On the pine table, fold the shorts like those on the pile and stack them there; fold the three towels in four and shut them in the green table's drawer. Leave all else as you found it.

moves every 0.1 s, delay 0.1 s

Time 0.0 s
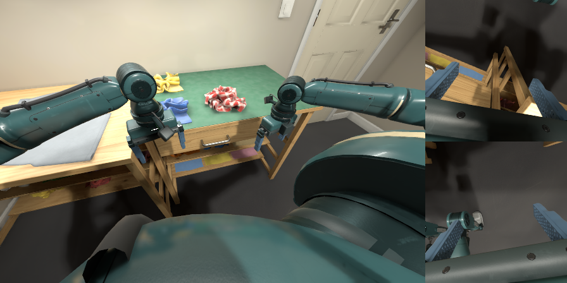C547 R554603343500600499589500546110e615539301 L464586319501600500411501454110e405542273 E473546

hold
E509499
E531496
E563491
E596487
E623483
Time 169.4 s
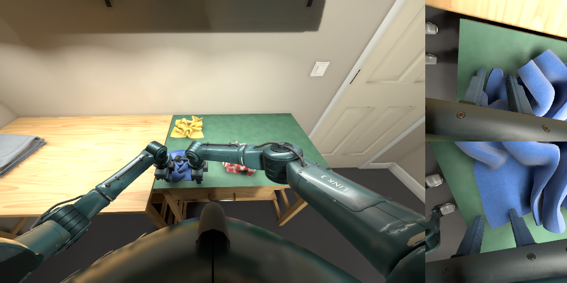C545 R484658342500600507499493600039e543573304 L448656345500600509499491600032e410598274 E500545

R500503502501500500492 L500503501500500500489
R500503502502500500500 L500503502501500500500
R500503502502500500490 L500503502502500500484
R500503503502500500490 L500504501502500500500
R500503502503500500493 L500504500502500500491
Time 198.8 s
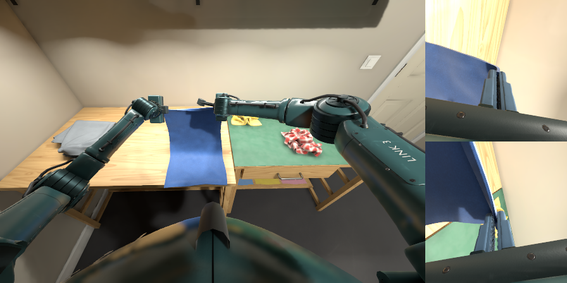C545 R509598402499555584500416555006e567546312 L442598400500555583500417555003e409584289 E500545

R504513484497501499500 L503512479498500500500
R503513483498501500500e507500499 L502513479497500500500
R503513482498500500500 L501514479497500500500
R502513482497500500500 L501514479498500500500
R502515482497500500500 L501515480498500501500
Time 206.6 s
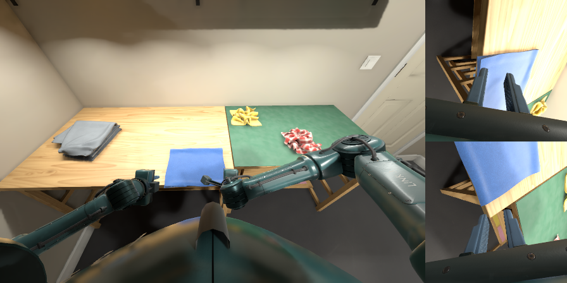C545 R514633325504580560509440579027e582566304 L444632326503580560507440579027e383588245 E500545

R479480484492515503500 L509481499494513502500
R479481485492515503503 L510481499494513502503
R479482486492514503500 L510482500493513502500
R480483485492514503504e475502504 L509484500493513502504
R480484485493515504500e475496505 L508485500494513502500
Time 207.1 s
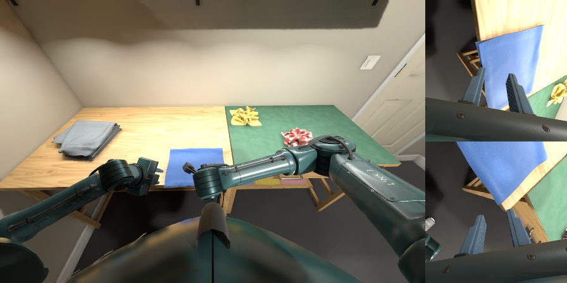C545 R502623316514589544535454582037e568568306 L449622326514587548530450581038e382583254 E500545

R480485486493515504503e475491506 L508486501494513502503
R481488487492514503500e476490505 L508489501494512502500
R482490488492513503503e478490504 L508491501493512502503
R482493488492514503500e479491503 L507493500493513502500
R482495488493515503500e482490503 L507495500494513502500
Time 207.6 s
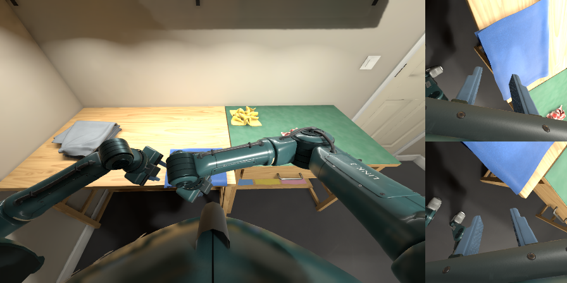C545 R491616309518595526559468574043e555563309 L453616326520592533552462577044e384581263 E500545

R482497489494514504500e483491502 L507497501495513502500
R483499490496514504503e484492501 L506499502496514503504
R483500491498514503500e484490501 L505501503497515504500
R483500491498514503500e484491500 L505501504498516504500
R483500491498515503500e486498498 L505500505498516504500
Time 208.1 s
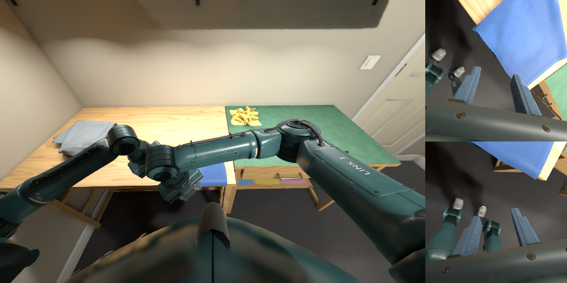C545 R482616303518597514579477556046e546558309 L457616327521596520574471561048e387580271 E500545

R484501492499515503500 L505500507498516504503
R485501492499514503500 L505500508498516504500
R485500492499514503503 L505500508498516504500
R486500493499514503500 L504500509498515504500
R486500493499514503500 L503501510498515504503
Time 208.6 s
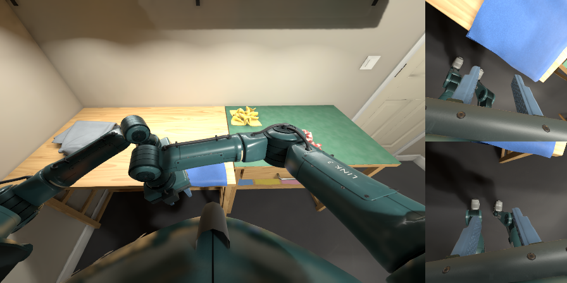C545 R473616299516599507593483532049e539562307 L460616331518598510591480536051e393579279 E500545

R486500494499514503500 L503500510498516504500
R486500493499514503500 L503500511498516504500
R487500494499514503500 L503500512498516504500
R488500495499514503503 L503500512498515504500
R491501496499510502500 L502500509499511503500
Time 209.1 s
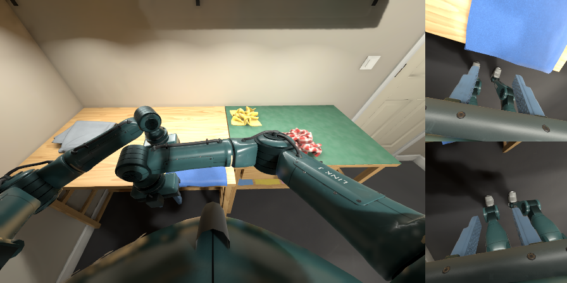C545 R466616295512599501599488506052e534565304 L461616338512599501599488507054e400576288 E500545

R494500498500506501500 L501500505500507502503
R497500499500503501500 L500500502
hold
hold
hold
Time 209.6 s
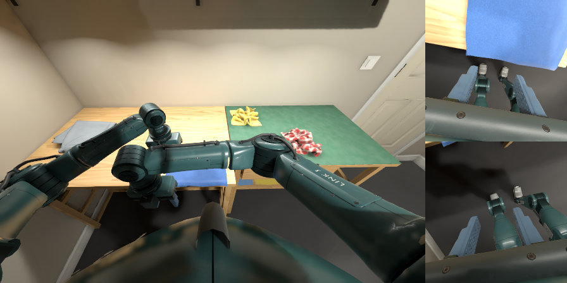C545 R464616295510599500599490500052e533566304 L462616339510599501599490501057e401576289 E500545

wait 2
B503501500
B513505500
B526510500
L499502503 B539515500
B548518500
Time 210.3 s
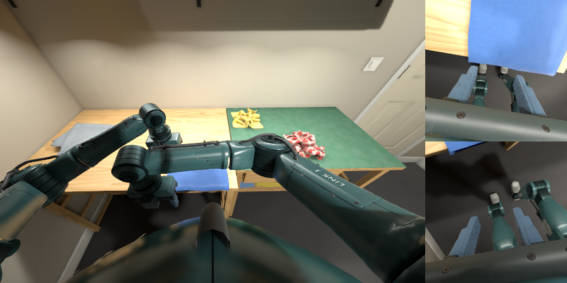C545 R464616295510599501599490500052e533566304 L461616339510599501599490501057e401576289 E500545

B553520500
B554521500
B551520500
B544517500
B534513500
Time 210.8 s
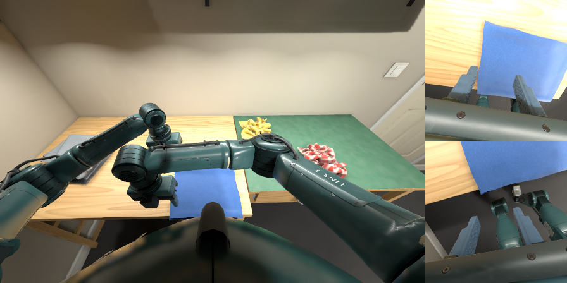C546 R464616294510599500599490500052e533565303 L462616339510599500599490501057e401576288 E500545

B521508500
B508503500
hold
hold
hold
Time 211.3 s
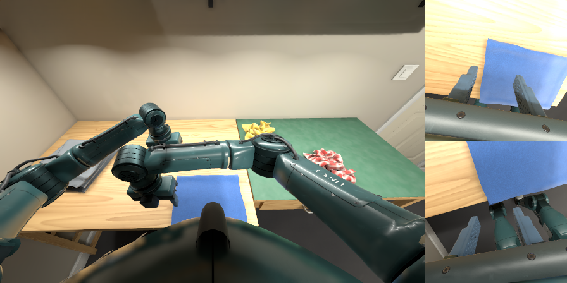C545 R464616295510599500599490500052e533566304 L462616339510599501599490501057e401576289 E500545

hold
hold
hold
hold
R500504500e500504500 L500505500e500504500
R500512500e500512500 L500512500e500512500
